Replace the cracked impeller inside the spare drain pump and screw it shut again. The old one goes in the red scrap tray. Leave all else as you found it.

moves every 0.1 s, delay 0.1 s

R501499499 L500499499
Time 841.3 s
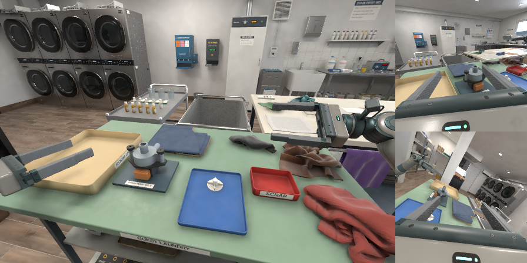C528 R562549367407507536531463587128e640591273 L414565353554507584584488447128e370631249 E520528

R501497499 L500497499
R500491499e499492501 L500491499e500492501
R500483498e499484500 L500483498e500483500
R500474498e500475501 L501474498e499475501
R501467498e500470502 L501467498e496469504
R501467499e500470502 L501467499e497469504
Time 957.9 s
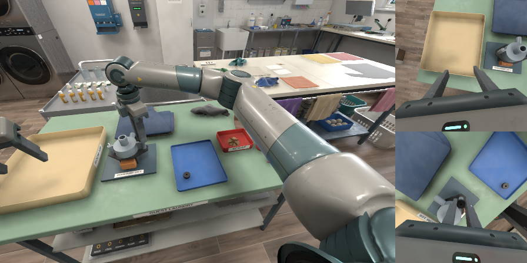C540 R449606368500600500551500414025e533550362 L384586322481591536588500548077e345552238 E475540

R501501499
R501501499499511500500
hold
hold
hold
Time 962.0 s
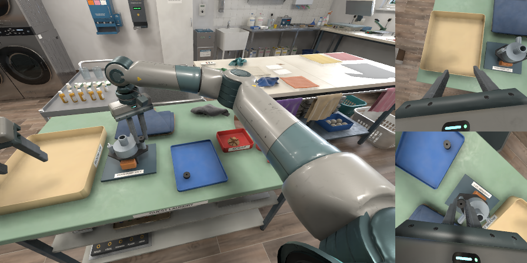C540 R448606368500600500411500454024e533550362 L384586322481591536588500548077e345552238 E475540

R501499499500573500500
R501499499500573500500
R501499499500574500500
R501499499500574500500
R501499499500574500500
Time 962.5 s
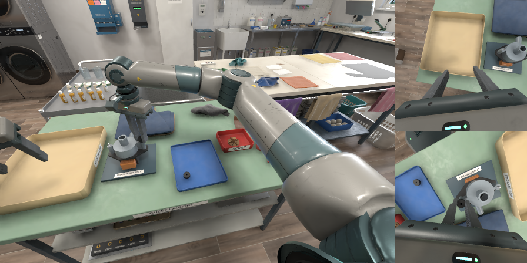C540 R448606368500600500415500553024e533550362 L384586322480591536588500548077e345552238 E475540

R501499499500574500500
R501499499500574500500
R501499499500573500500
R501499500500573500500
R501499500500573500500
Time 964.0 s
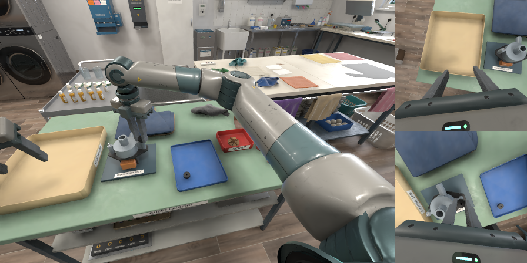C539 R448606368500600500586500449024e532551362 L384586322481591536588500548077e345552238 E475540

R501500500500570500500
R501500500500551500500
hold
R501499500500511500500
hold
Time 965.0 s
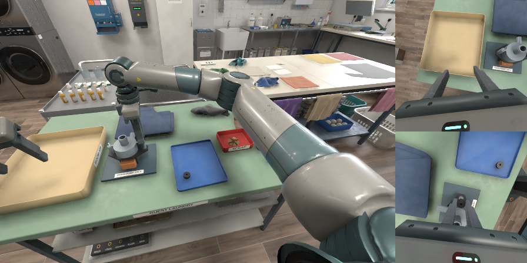C540 R448607368500600500537500407035e532551362 L384586322481591536588500548077e345552238 E475540

R502499499500429500500
R502499499500427501500
R502499499500427501500
R502499499500427501500
R502499500500427500500
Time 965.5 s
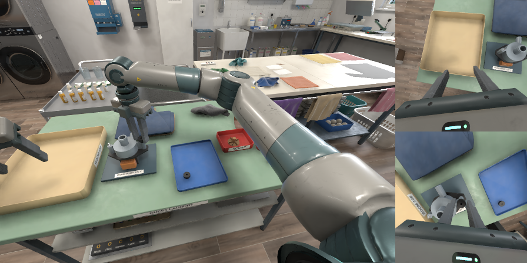C540 R448606368500600500598500481035e532551362 L384586322481591536588500548077e345552238 E475540

R501499500500426500500
R501500500500426500500
R501500499500426501500
R501499499500427501500
R502499499500427501500
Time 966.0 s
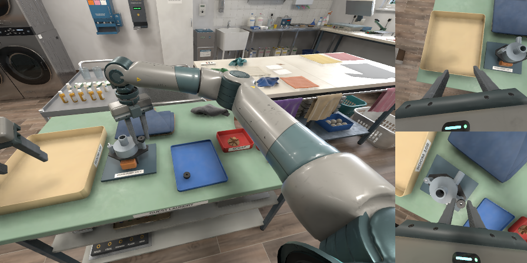C540 R448607368500600500566500575035e533551362 L384586322481591536588500548077e345552238 E475540

R502499500500427500500
R502499500500427500500
R501499500500426500500
R501499499500426501500
R501499499500426501500
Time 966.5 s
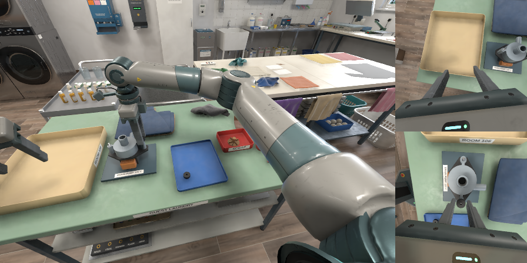C540 R448607368500600500469500595035e533550362 L384586322481591536588500548077e345552238 E475540

R501499499500427500500
R501499499500427500500
R501499499500427500500
R502499499500427500500
R502499500500427500500
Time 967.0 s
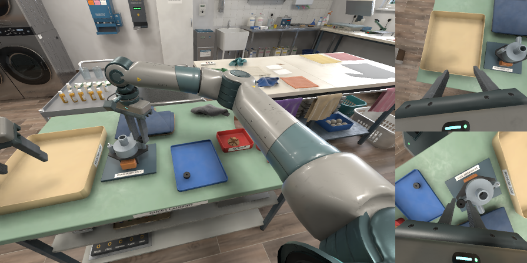C540 R448607368500600500402500521035e533550362 L384586322481591536588500548077e345552238 E475540

R502499500500426500500
R501499500500426500500
R501499499500426500500
R501499499500427500500
R501499499500434500465
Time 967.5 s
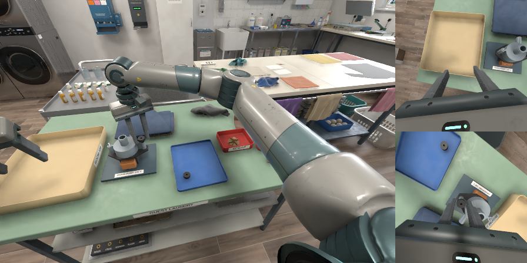C540 R448607368500600500432500426035e533550362 L384586322481591536588500548077e345552238 E475540

R501499499500473500500
R502499499500517500500
R502499499500552500500
R502499499500567500500
R502499499500572500500
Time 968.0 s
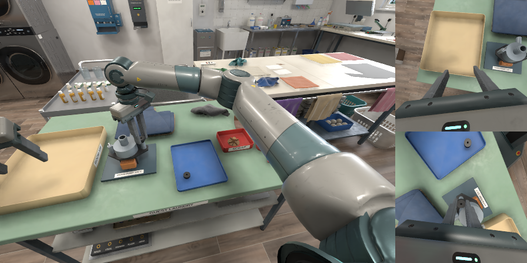C540 R448607368500600500436500423024e533550362 L384586322481591536588500548077e345552238 E475540

R501499499500573500500
R501499499500573500500
R501499499500574500500
R501499499500574500500
R501499499500574500500
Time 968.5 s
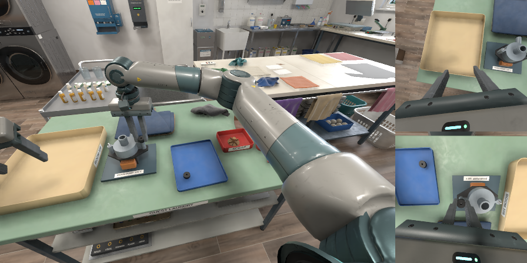C540 R448607368500600500401500515024e533550362 L384586322480591536588500548077e345552238 E475540

R501499499500573500500
R501499499500573500500
R501499499500573500500
R501499499500574500500
R501499499500574500500
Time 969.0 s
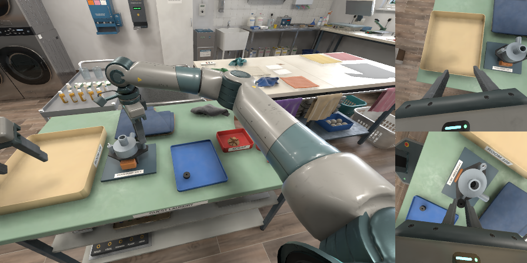C540 R448607368500600500463500593024e533551362 L384586322480591536588500548077e344552238 E475540

R501499499500574500500
R501499500500574500500
R501499500500573500500
R501499500500573500500
R501499500500574500500
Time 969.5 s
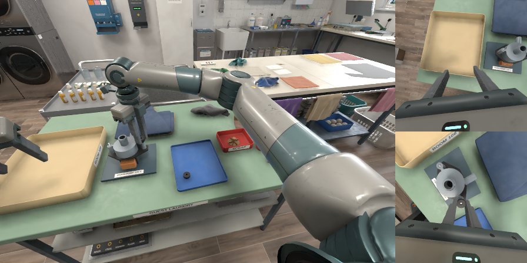C539 R448607368500600500561500579024e533551362 L384586322480591536588500548077e345552238 E475540

R501499500500574500500e497499500
R501499500500574500500
R501499500500573500500
R501499500500574500500
R501499500500574500500
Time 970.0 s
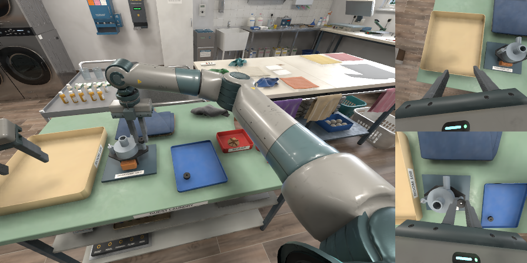C539 R448608368500600500599500487024e532552362 L384588322480591536588500548077e345553238 E475540

R501500500500574500500
R501500500500573500500
R501500500500570500500
R502500500500550500500
R502499500500528500500
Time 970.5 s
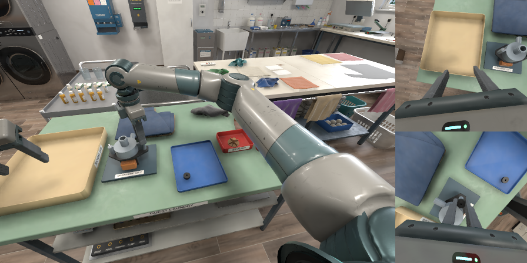C539 R448608368500600500541500409024e532553362 L384588322481591536588500548077e345553238 E475540

hold
hold
hold
hold
R502499500500477500511
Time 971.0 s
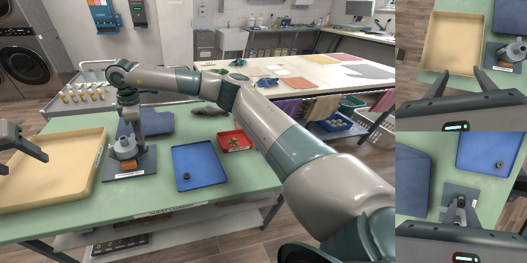C539 R448608368500600500527500404024e532553362 L384588322481591536588500548077e345553238 E475540

R502499500500454500500
R501499499500436501500
R501499499500430501500
R501499499500428500500
R501499499500427500500
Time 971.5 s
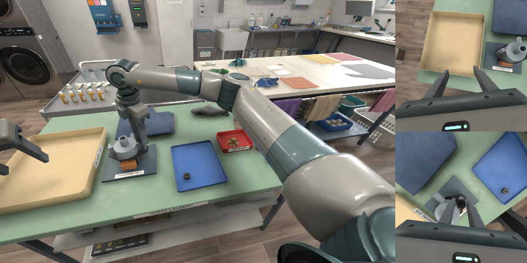C540 R448608368500600500587500451035e532552362 L384588322481591536588500548077e345553238 E475540

R501499499500426500500
R501499499500426500500
R502499499500426501500
R502499499500427501500
R502499500500427501500
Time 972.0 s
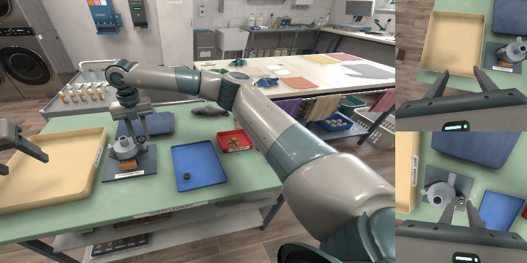C540 R448608368500600500586500551035e533552362 L384588322481591536588500548077e345553238 E475540

R501499500500427500500
R501499500500427500500
R501499499500427500500
R501498499500426500500
R501498499500426501500
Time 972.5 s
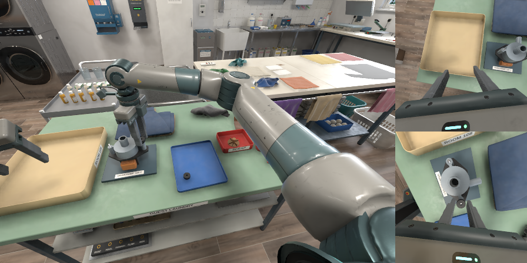C540 R448608368500600500500500600035e533551362 L384588322481591536588500548077e345553238 E475540

R501498500500426501500
R502499500500427500500
R502499500500427500500
R502499499500427500500
R501499499500427500500
